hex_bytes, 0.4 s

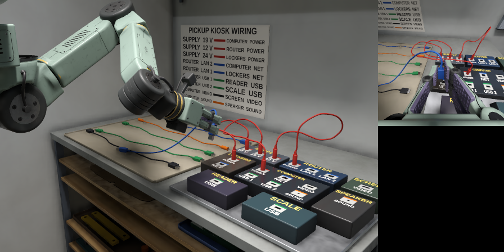R 52 239 835, 59 45 67, 75 0 -66, 14. Base. Camera 1207, 0 28 96, 100 1 0

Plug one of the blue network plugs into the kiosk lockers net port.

68D84D9856DCA5B855ED3800800800
